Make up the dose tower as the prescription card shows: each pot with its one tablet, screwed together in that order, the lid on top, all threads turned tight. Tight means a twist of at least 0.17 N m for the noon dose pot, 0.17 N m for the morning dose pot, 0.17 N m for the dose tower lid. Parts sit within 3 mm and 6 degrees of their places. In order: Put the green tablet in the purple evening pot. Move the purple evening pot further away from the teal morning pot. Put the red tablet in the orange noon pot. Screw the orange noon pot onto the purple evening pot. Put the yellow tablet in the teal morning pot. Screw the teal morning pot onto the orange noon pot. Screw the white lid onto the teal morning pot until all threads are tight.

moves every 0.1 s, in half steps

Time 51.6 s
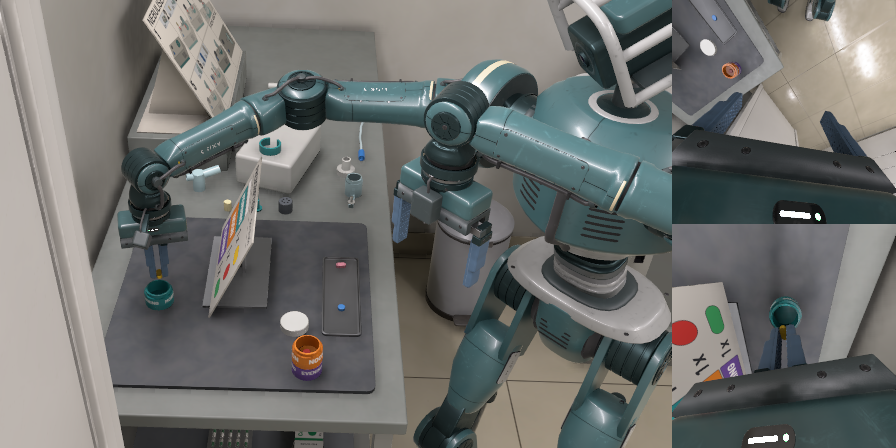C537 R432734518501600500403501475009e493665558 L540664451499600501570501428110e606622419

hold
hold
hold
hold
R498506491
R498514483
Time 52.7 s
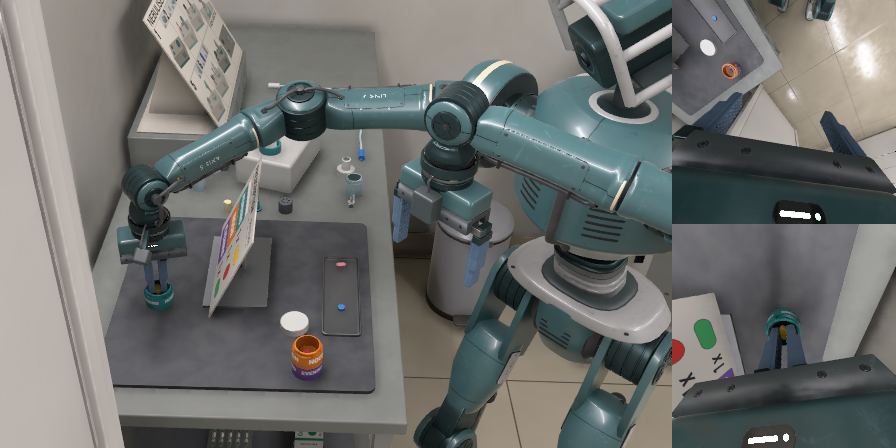C537 R431741515500600500403500475009e493669554 L540664451499600501570501428110e606621419

R500520498
R500510500
hold
hold
hold
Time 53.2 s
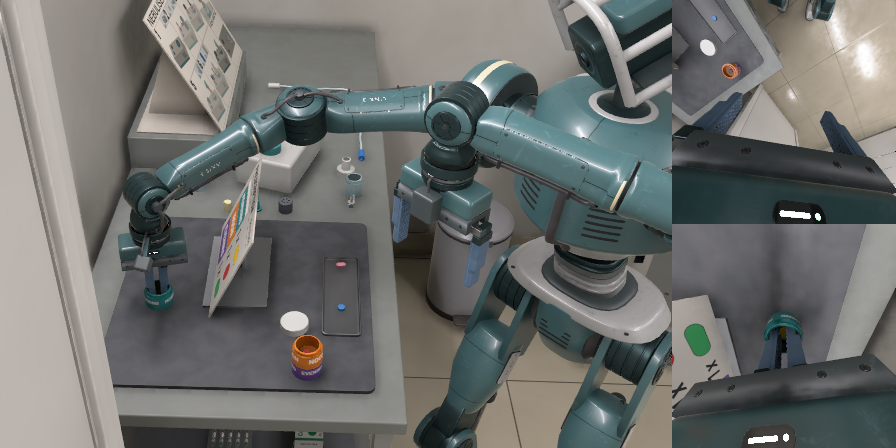C537 R431743515500600500403500475009e493670553 L540664451499600501570501428110e606621419

R500500500500500500503
hold
R500498500
R500486500
R500470500
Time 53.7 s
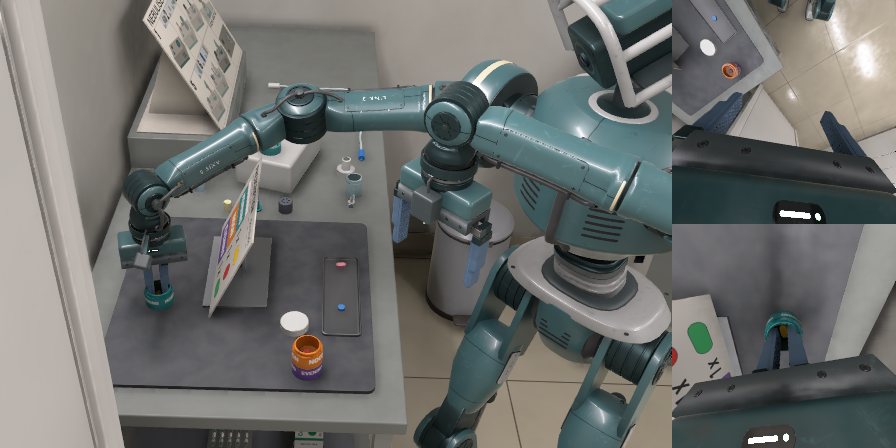C537 R431741515500600500403500475012e493670554 L540664451499600501570501428110e606622419

R500456500
R500450500
R499470506
R498494510
R498504508
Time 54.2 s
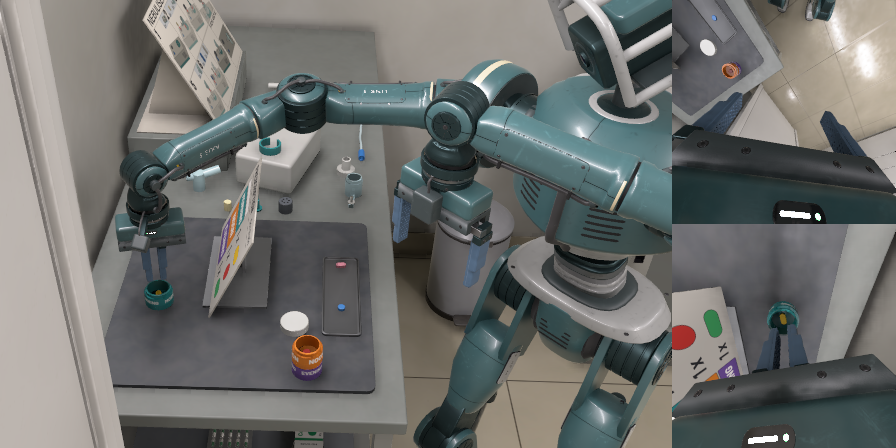C537 R431734516500600500403500475012e493666556 L540664451499600501570501428110e606622419

hold
hold
R502502499498500500540
R501506494498500500540
R501508494500500500540
R501510494500500500540
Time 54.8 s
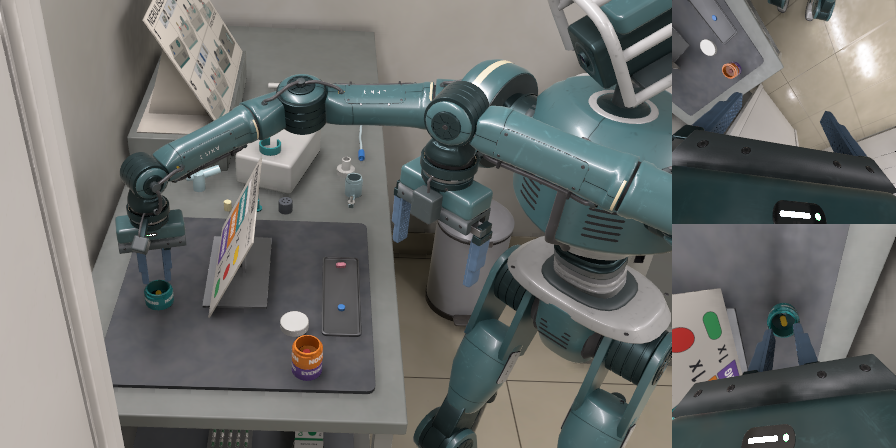C537 R431735516500600499403500475031e493666556 L540664451499600501570501428110e606621419

R501510496
R500510498
R500510498
R500514498
R500526500
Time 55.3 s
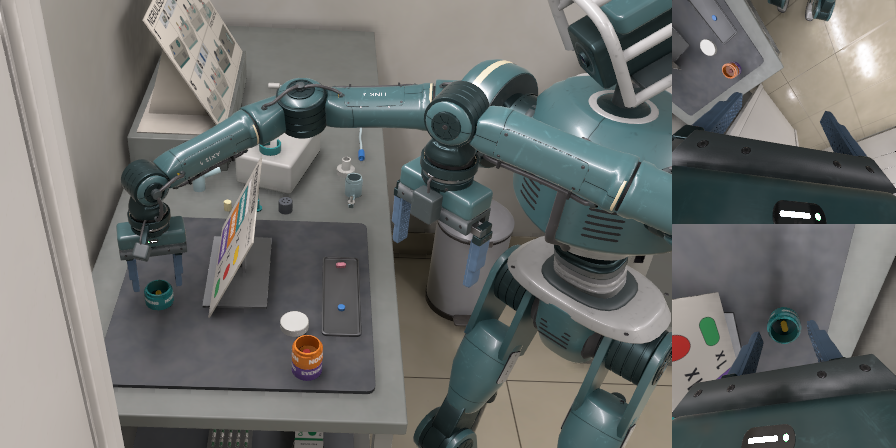C537 R431738515501600499403500475062e493668555 L540664451499600501570501428110e606621419

R500536502
R500534500
R500524498
R500512500
hold
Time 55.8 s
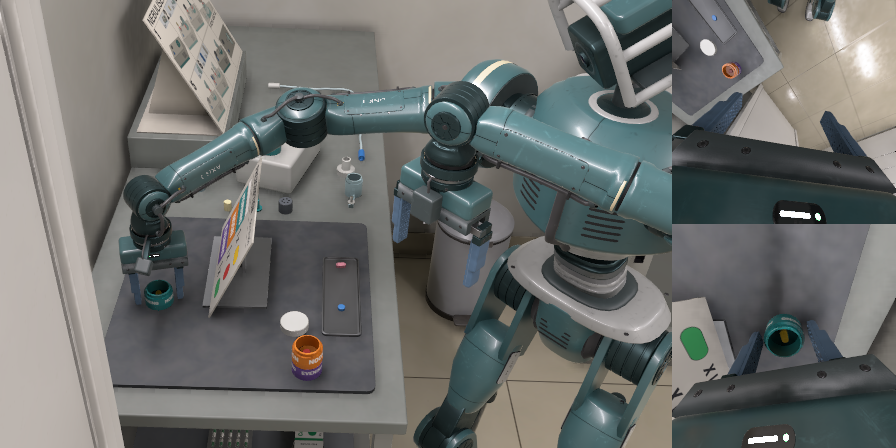C537 R431745515500600499403500475062e493671553 L540664451499600501570501428110e606621419

hold
hold
R500500500500500500478
hold
hold
hold
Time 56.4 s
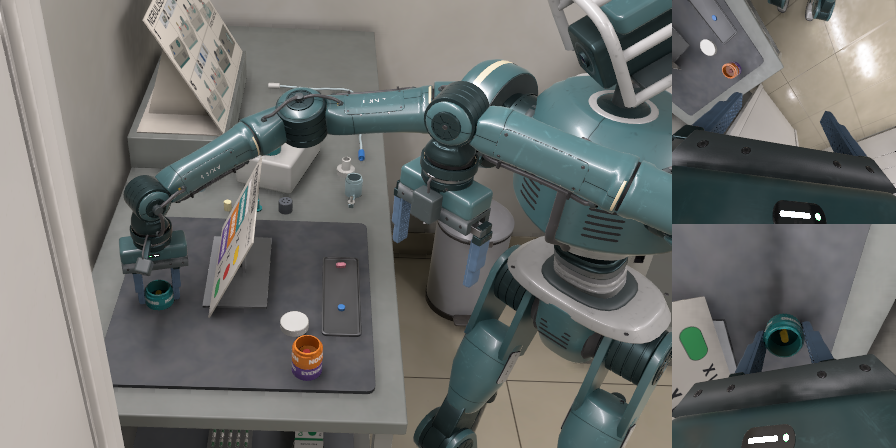C537 R431745515500600499403500475050e493671553 L540664451499600501570501428110e606621419

hold
hold
R500498500
R500488500
R503476497502496500500
R511468480502478500500
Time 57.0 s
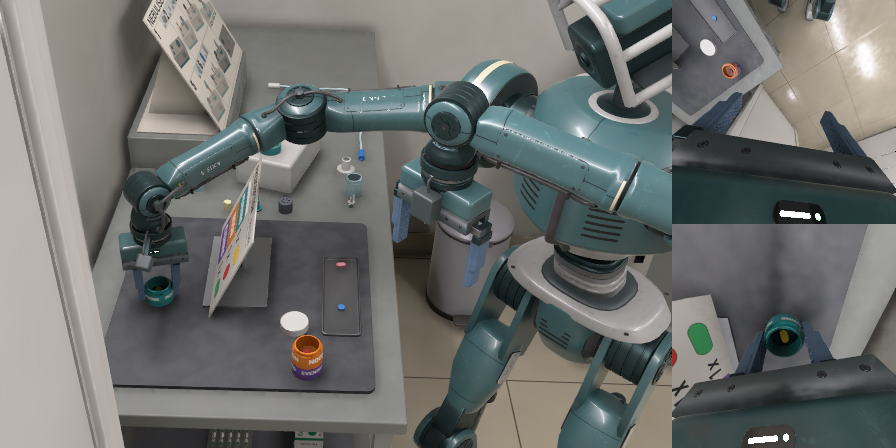C537 R432742514500600500404500472049e493670554 L540664451499600501570501428110e606621419

R522466456500454500500
R540470434500426498500
R558472418500406500500e497478487
R571476417500396500500
R578478423500396500500
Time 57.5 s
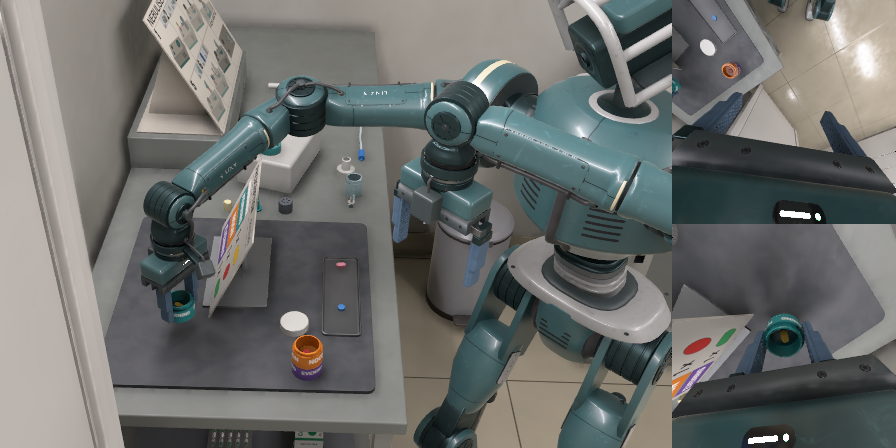C537 R444735497500600500445500417049e493665552 L540664450499600501570501428110e606621419

R583480426500396500500
R588480432500396500500
R594480439500396500500
R598480449500394500500
R602482458500396500500e501486490 Le500500500
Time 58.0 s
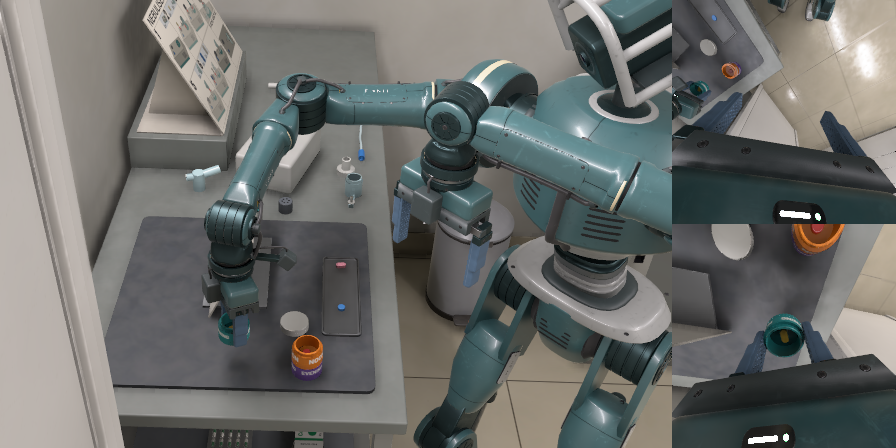C537 R472729478499600500549500413049e492662550 L540664451499600501570501428110e606621419

R604482465500396498500e501484490
R604484473500396498500
R600488482500400500500
R579496491500418500500
R552504497500440500500
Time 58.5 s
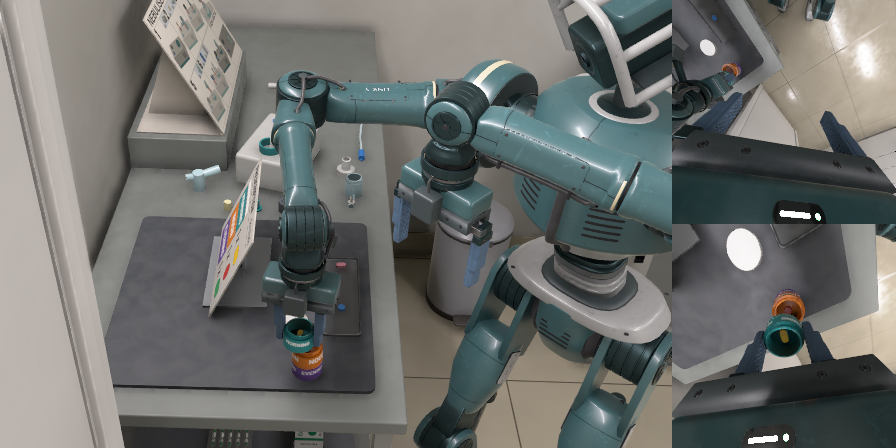C537 R495726473499600499597500477049e493660547 L540664451499600501570501428110e606622419

R527506499500468498500
hold
hold
hold
R499504510502500500500
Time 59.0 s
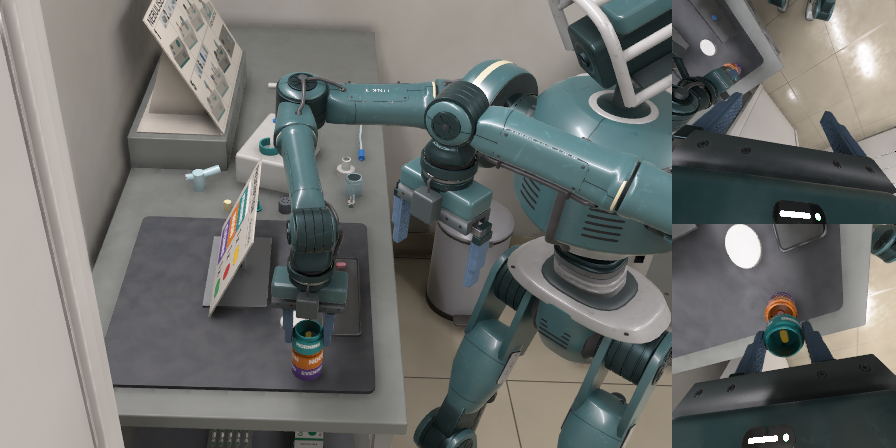C537 R499726473500600499600500491049e493661547 L540664451499600501570501428110e606622419

R499510520
R499516518502500500500
R499516510
R499516504
R500516502
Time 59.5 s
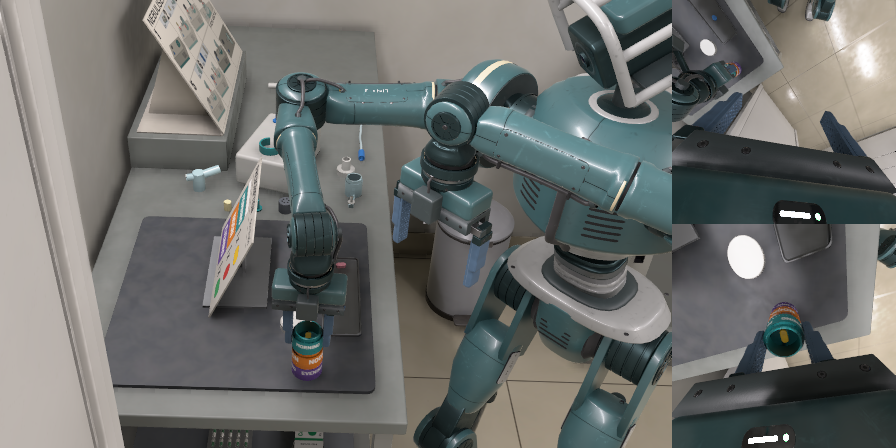C537 R499731476500600501600500492049e492662549 L540664451499600501570501428110e606622419

R500516500
R500512500500504500500
R500512500500526500500
R500512500500552500500
R500512500500582500500e499498498
